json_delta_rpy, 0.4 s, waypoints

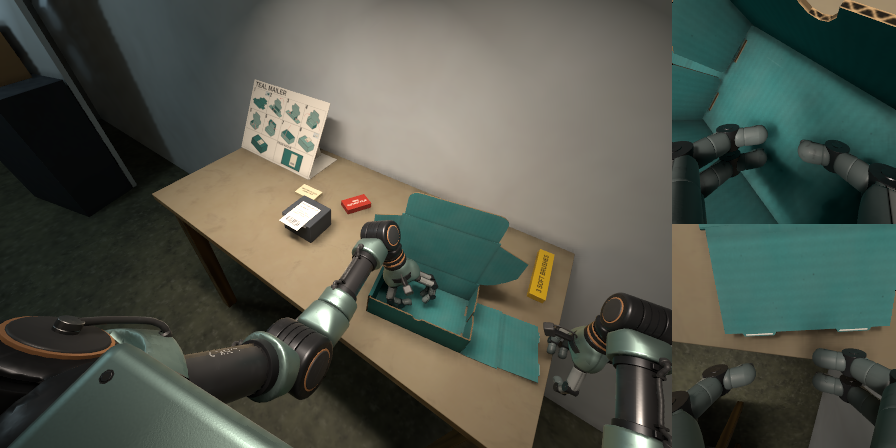R 529 -315 16, -1 3 -100, 100 -2 -1, 48, tips 0 -33 129, 12 32 130, -12 32 130. L 555 5 17, -1 -54 -84, -51 73 -46, 25, tips 0 20 127, 12 -22 130, -12 -22 131. Base. Camera 118 34 694, 64 31 -71, 43 -90 0

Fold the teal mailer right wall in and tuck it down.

{"right": {"position": {"x": 4.3, "y": 2.2, "z": -10.2}, "rotation": {"roll": 0.0, "pitch": 0.2, "yaw": 0.0}, "thumb": {"thumb_x": 0.0, "thumb_y": -0.2, "thumb_z": 0.6}, "index": {"index_x": 0.0, "index_y": 0.7, "index_z": 0.2}, "middle": {"middle_x": 0.0, "middle_y": 0.0, "middle_z": -0.8}}, "left": {"position": {"x": -1.4, "y": 0.1, "z": -19.0}, "rotation": {"roll": -1.9, "pitch": -0.7, "yaw": -0.7}, "grip": 0.27, "thumb": {"thumb_x": 0.0, "thumb_y": 9.7, "thumb_z": 5.0}, "index": {"index_x": 0.0, "index_y": -0.7, "index_z": -0.1}, "middle": {"middle_x": 0.0, "middle_y": -0.1, "middle_z": -0.1}}, "base": {"forward": 0.0, "left": -0.2, "turn_left": 0.0}}
